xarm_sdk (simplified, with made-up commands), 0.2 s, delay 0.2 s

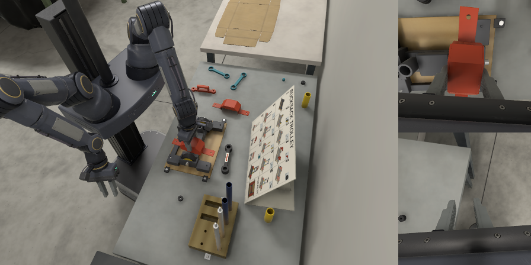R 309 -396 154, 31 -32 -90, -85 -52 -10, 30. L 446 -43 133, 1 0 -100, 15 -99 0, 50. Base. Camera 905 -533 1095, -39 46 -80, 84 54 -10
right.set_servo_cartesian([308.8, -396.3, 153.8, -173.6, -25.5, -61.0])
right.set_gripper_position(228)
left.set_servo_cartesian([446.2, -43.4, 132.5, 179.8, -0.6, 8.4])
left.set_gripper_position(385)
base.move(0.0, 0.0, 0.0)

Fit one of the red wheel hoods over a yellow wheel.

right.set_servo_cartesian([308.8, -396.3, 153.7, -173.6, -25.6, -60.9])
left.set_servo_cartesian([440.2, -88.6, 90.3, 179.7, -0.4, 14.6])
left.set_gripper_position(308)
